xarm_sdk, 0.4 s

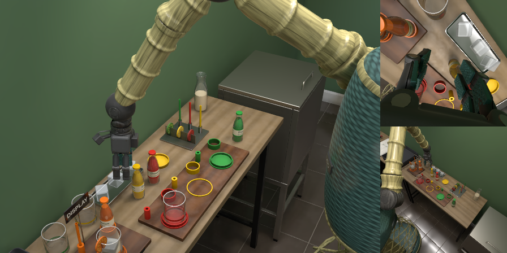R 778 -184 1010, 5 1 -100, 8 -100 -1, 58. Base. Camera 463 911 1946, 8 -82 -57, -100 -9 0
arm.set_servo_cartesian([778.4, -184.4, 1010.3, -179.6, -3.2, 4.7])
arm.set_gripper_position(441)
base.move(0.0, 0.0, 0.0)

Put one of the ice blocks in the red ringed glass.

arm.set_servo_cartesian([853.0, -208.7, 982.7, -180.1, -4.9, 19.1])
